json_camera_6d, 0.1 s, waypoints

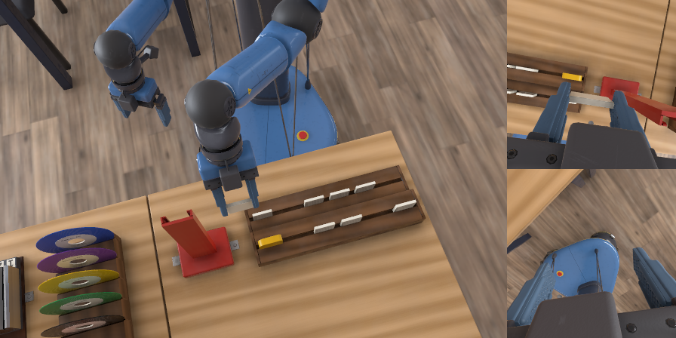R -258 -131 1063, 6 47 88, -96 -22 18, 94. L -28 63 823, 18 73 66, -97 26 -3, 49. Base. Camera 1107, -8 -39 -92
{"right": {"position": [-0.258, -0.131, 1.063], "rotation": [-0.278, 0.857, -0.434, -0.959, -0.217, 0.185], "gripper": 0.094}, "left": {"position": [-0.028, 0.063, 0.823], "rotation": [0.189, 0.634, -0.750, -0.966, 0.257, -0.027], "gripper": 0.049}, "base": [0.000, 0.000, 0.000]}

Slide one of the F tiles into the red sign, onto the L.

{"right": {"position": [-0.259, -0.130, 1.063], "rotation": [-0.273, 0.859, -0.432, -0.960, -0.211, 0.186], "gripper": 0.094}, "left": {"position": [-0.052, 0.059, 0.806], "rotation": [0.189, 0.636, -0.748, -0.966, 0.256, -0.026], "gripper": 0.040}, "base": [0.000, 0.000, 0.000]}
